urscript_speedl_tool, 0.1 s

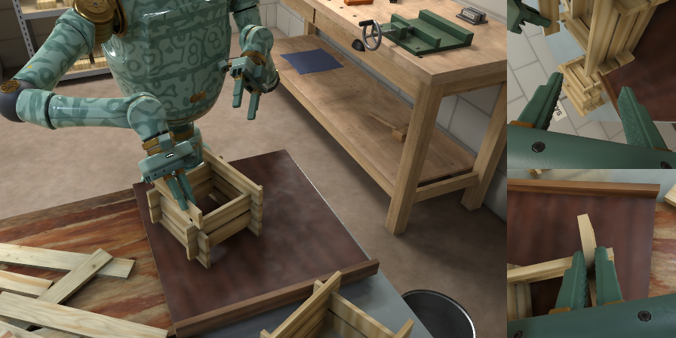R -139 672 748, 42 76 -49, -77 0 -64, 9. L -22 612 1035, -15 52 -84, 53 76 37, 57. Base. Camera 856, 0 61 79, 100 0 0

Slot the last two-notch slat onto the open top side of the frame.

speedl(in_tool([0.000, -0.034, 0.011, 0.03, -0.03, -0.09]), a=5) # right
rq_move(255) # right
speedl(in_tool([0.000, 0.000, 0.000, 0.00, 0.00, 0.00]), a=5) # left
rq_move(123) # left
set_base([0.000, 0.000, 0.00])
